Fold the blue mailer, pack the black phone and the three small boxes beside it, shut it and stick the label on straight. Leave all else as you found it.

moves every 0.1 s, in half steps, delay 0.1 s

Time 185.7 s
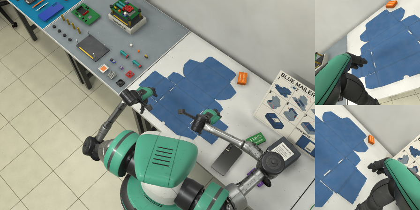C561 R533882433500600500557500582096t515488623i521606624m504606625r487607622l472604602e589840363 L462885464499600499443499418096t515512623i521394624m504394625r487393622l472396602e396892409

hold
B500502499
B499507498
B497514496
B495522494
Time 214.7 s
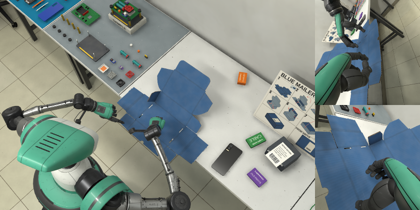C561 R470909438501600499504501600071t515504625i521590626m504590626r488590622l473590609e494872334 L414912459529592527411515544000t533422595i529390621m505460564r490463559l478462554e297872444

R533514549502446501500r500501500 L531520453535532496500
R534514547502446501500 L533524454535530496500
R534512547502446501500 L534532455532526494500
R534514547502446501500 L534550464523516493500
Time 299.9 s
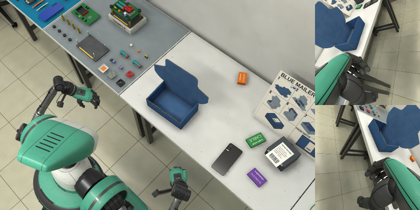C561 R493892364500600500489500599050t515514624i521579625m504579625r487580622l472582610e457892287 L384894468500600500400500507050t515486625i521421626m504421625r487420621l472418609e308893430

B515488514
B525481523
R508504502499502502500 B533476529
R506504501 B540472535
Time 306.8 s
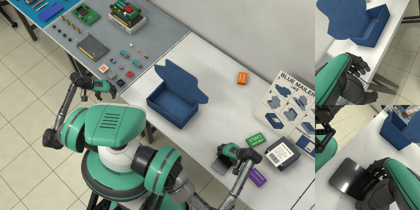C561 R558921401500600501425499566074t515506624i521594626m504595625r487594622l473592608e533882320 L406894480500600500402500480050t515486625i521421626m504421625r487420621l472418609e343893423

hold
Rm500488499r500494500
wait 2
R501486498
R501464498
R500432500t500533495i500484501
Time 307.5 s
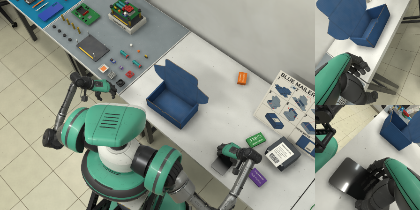C561 R558920400500600500425500566073t516506625i520594626m503594625r487593621l473592608e533881320 L406894480500600500402500480050t515486625i521421626m504421625r487420621l472418609e343893423

R500410500
R499398502
R502402501
R502436501
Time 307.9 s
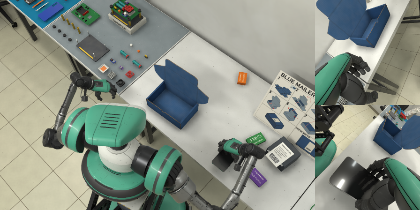C561 R558904400500600500425500566073t516506625i521594626m503594625r487592621l473592608e536878320 L406894480500600500402500480050t515486625i521421626m504421625r487420621l472418609e343893423

R500472500
Re502492497
Rt499532495i500483501m501488499r500494501
hold
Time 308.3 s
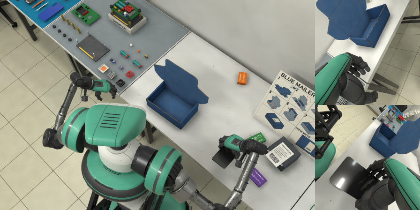C561 R558896401500600500425500566073t516506625i521594626m503594625r487592621l473592608e538876321 L406894480500600500402500480050t515486625i521421626m504421625r487420621l472418609e343893423

hold
R500500500
hold
R500500500
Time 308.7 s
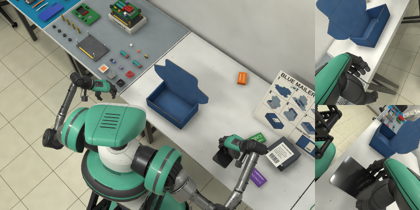C561 R558896401500600500425500566073t514507625i521594626m504595625r487589622l473592608e539875321 L406894480500600500402500480050t515486625i521421626m504421625r487420621l472418609e343893423

hold
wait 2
R468498537500512500500
R436496573498524499500
R416492594499532497500
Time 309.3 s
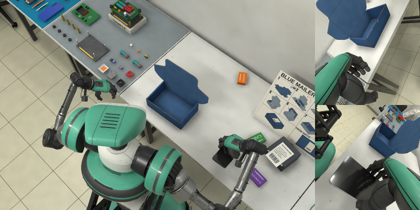C561 R557897402500600500427500568073t514507625i521594626m504595625r487589622l473592608e539876321 L406894480500600500402500480050t515486625i521421626m504421625r487420621l472418609e343893423

R415492593501532498500
R415492593503532499500
R416492594502532501500
R416492594502532501500
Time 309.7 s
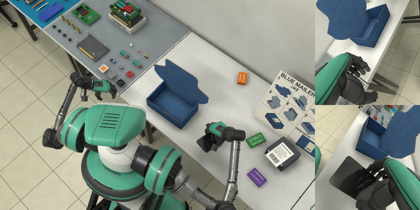C561 R540896421501600499443502582073t514507625i521594626m504595625r487589622l473592608e543874326 L406894480500600500402500480050t515486625i521421626m504421625r487420621l472418609e343893423

R415492596503532499500
R415494596504532500500e520528594
R418492595504534500500e499560612
R427494580504536500500
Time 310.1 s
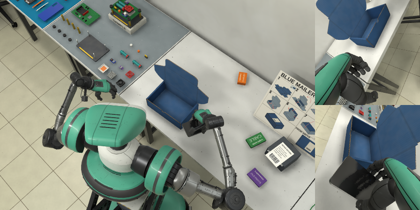C561 R523895439501600498462502592073t514507625i521594626m504595625r487589622l473592608e550871340 L406894480500600500402500480050t515486625i521421626m504421625r487420621l472418609e343893423

R441496565503542499500
R450500554503546499500
R455498550503548499500
R456498548501546498500
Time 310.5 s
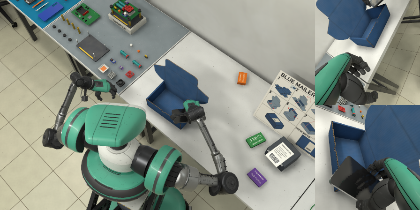C561 R511895453500600499489501599073t514507625i521594626m504595625r487589622l473592608e546882360 L406894480500600500402500480050t515486625i521421626m504421625r487420621l472418609e343893423

R458498549501546498500t502532495i500482501m500487499
R458500549501546498500
R459500548501548498500
R458500545501546498500
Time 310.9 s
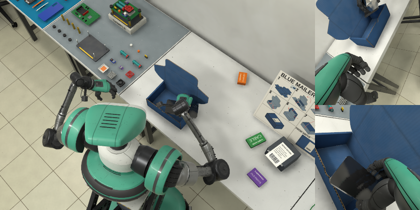C561 R502895462500600499521501598073t515507625i521594626m504595625r487589622l473592608e539887376 L406894480500600500402500480050t515486625i521421626m504421625r487420621l472418609e343893423

R457500547501546498500
R457500547500546500500
R461504544500544500500
R477520537501532498500
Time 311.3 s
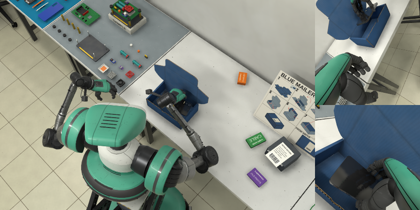C561 R494896472500600499552501585073t515507625i521594626m504595625r487589622l473592608e527889393 L406894480500600500402500480050t515486625i521421626m504421625r487420621l472418609e343893423

R494542529501518498500
R504560517500508500500
R505570508
R502574501
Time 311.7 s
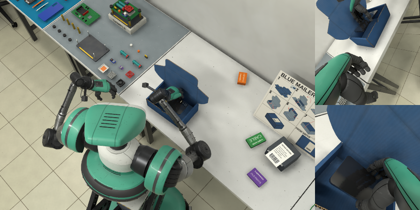C561 R491903478500600499565500576073t515507625i521594626m504595625r487589622l473592608e521891397 L406894480500600500402500480050t515486625i521421626m504421625r487420621l472418609e343893423

R500572500e503516472
R499558497e505512477
R501542498t501524498i499486501m500490500r500498500
R501522498t500508500i500495501m500497500r500499500
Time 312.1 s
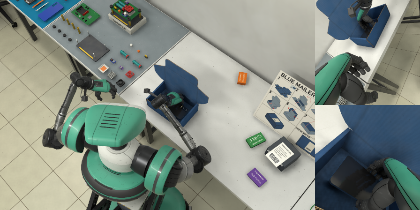C561 R491917478500600499565501576073t515507625i521594626m504595625r487589622l473592608e521894392 L406894480500600500402500480050t515486625i521421626m504421625r487420621l472418609e343893423

Rt500499500i500501500m500501500r500501500l500501500
Rt500499500i500502500m500502500
R500508500499500502500t500498500i500502500m500503500r500503500l500502499
Rt500498500i500502500m500503500r500504501l500502499
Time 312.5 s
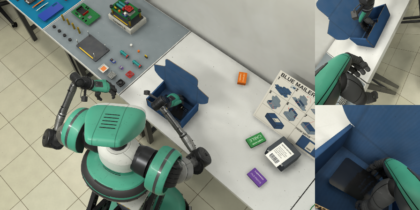C561 R491919478501600501565499576076t515504625i521596626m504595625r487589622l473593608e521894391 L406894480500600500402500480050t515486625i521421626m504421625r487420621l472418609e343893423

Rt500494500i500504500m500506500r500509501l500507497
Rt500489500i500506499m500506500r500511500l499509496
Rt500491500m500503500r500513499l499507497
Rt500496500i500501500m500499501r500510499
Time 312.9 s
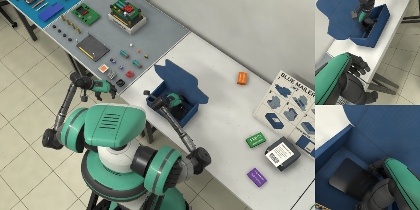C561 R491920478501600501565499576088t515498625i522601626m504601625r487595622l473597606e521895391 L406894480500600500402500480050t515486625i521421626m504421625r487420621l472418609e343893423

Rr500503500
Rt500502500m500498500r500499500
Rt500509502i499497501m500496500r500496500
Rt500516502i499493502m501494500
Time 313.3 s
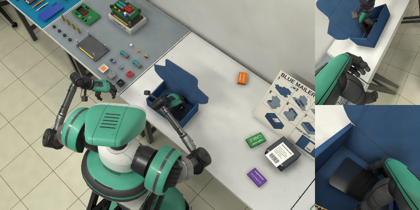C561 R491920478500600500565499576093t515494625i521602625m504601625r487603622l472599605e521895391 L406894480500600500402500480050t515486625i521421626m504421625r487420621l472418609e343893423

Rt500516502i499492502m501494501
Rt500510501i500495501
R500488500t501505500m500497500r500495500l500497502
R500466500t500502500i500499500
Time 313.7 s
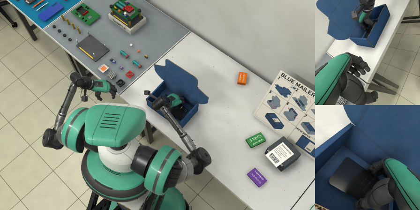C561 R491920478500600500565500576077t515505627i521597627m504597626r487600621l472599605e521895391 L406894480500600500402500480050t515486625i521421626m504421625r487420621l472418609e343893423

R500436500t500499500i500501500m500499500r500495500l500497502
R500414500t500489498i500504499m500504500r500504500l500503499
R496408495t500487498
R487408487t500490498i500502499e500474538
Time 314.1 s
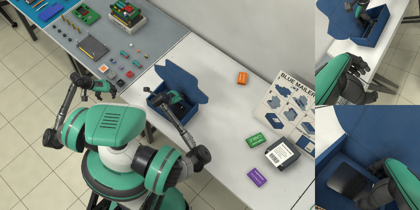C561 R491909478500600500565500576078t515504626i521598627m504596626r487596621l473596606e521893394 L406894480500600500402500480050t515486625i521421626m504421625r487420621l472418609e343893423

R500428469498490499500t500500499i500501499m500496500r500495500l500497501
R530460448496472495500i500496499r500495500
R556488431495458492500t500504500r500495500
R568498424495452492500t499500500i500502499m499500500l499502499
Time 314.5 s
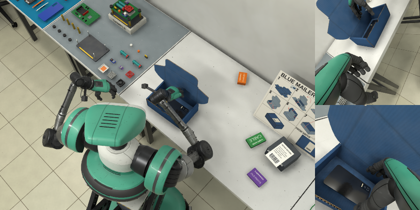C561 R492895473502600500559499581083t515498625i521595627m504596625r487596621l473593608e525889396 L405894480500600500402500480050t515486625i521421626m504421625r487420621l472418609e343893423

R568498424495450492500t500509501i500504500m500497500
R565498425495450492500t500501500i500501499m500499500
R567498426495452492500t500501500i500499499e567458372
R574498426497454493500e562442362
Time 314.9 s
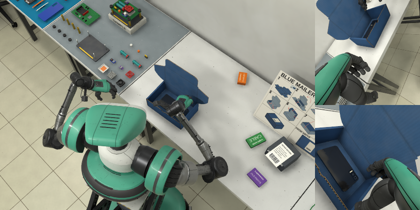C561 R506895458508600499528499596077t515503625i521596626m504593625r487594621l473591608e540887374 L406894480500600500402500480050t515486625i521421626m504421625r487420621l472418609e343893423

R586500426498456496500m500499500l499503499
R601502424498458499500t501508501i500496501m500497500
R599498434500464500500t500500499i500498500m500500499
R581498452500474500500t500503500i500497500m500499500e513378398
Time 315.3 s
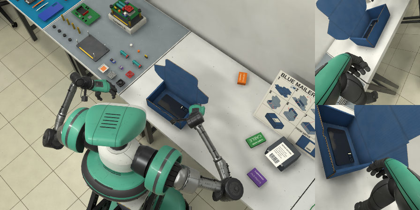C561 R523895443512599500497500600077t515502625i521595626m504592625r487594621l473593608e552871344 L406894480500600500402500480050t515486625i521421626m504421625r487420621l472418609e343893423

R563498466499480502500t500507500i500495500m500498500e497430437
R557500472499482502500t500497500i501500500m500501501e482494456
R573500470500484500500m500502500e472536466
R600504468500486500500i500503500
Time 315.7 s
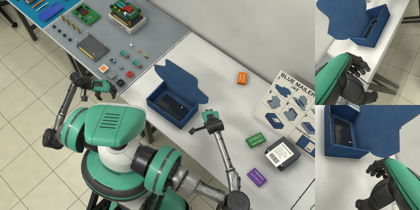C561 R537894435512599503480500598068t515507625i521590626m504591625r487594621l472594607e552856328 L406894480500600500402500480050t515486625i521421626m504421625r487420621l472418609e343893423

R624502466500486500500
R630506467498486499500
R632504469498486499500
R631504470498486499500
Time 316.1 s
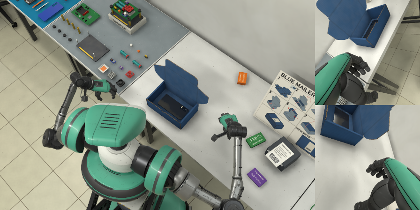C561 R560895429511599504470499595078t515501625i521593626m504593625r487594621l472594607e548863325 L406894480500600500402500480050t515486625i521421626m504421625r487420621l472418609e343893423

R628502471498486499500
R623504472500486500500
R611516477501488498500
R579560497
